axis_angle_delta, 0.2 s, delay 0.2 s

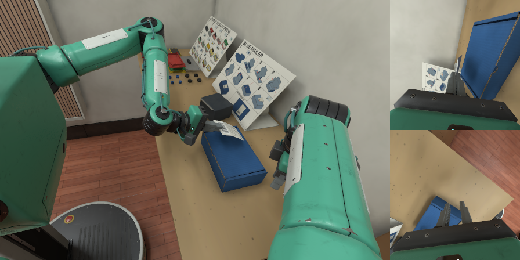R 682 -186 163, 1 0 -100, -71 -71 -1, 24. L 607 42 159, 95 3 -32, -32 -1 -95, 0. Base. Camera 365 -372 573, 27 68 -68, 95 -29 8

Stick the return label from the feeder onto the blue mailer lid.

right position: 0.0 0.0 0.0
left position: 0.9 -5.5 -1.9; rotation: -0.10 -0.06 -0.99 3.1; gripper: 0.0
base: 0.0 0.0 0.0
